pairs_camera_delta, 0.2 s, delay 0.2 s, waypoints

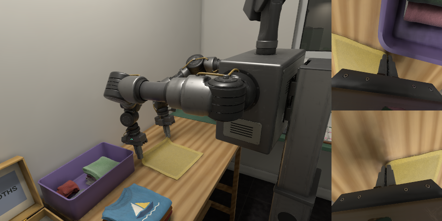R 13 146 1284, 21 95 25, 81 -2 -59, 3. L -128 230 1091, 21 94 25, -81 2 59, 3. Base. Camera 662, -4 -93 -37

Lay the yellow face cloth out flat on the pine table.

R: position x=-16 y=+8 z=+14 rotation rx=+0.4 ry=-0.1 rz=+0.4 grip=+1 | L: position x=-15 y=+8 z=+15 rotation rx=+0.4 ry=-0.1 rz=+0.7 grip=+2 | base forward=+0 left=+0 turn_left=+0.0
